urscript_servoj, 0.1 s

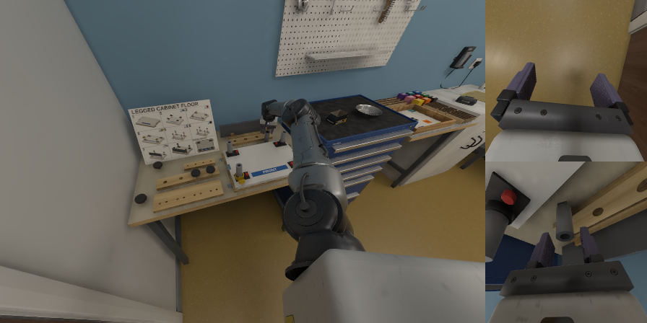R joints 55 99 -103 39 -55 54 -149, 89 -952 933, -3 -26 -96, 99 -13 0, 46. L joints 24 -11 138 48 6 9 140, 75 360 392, -31 44 -84, 93 31 -19, 94. Torso joints 337. Base. Head -85 44. Camera 167 -82 1490, 6 -72 -69, -100 -9 0
servoj([0.9582, 1.7320, -1.7950, 0.6760, -0.9606, 0.9374, -2.5982]) # right
rq_move(131) # right
servoj([0.4237, -0.1899, 2.4097, 0.8439, 0.0993, 0.1484, 2.4364]) # left
rq_move(0) # left
set_torso([0.337])
set_base([0.000, 0.000, 0.0000])
set_head([-1.4823, 0.7678])

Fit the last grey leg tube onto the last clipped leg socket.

servoj([0.9700, 1.6827, -1.9174, 0.6240, -0.8362, 0.8947, -2.6460]) # right
set_head([-1.4803, 0.7690])
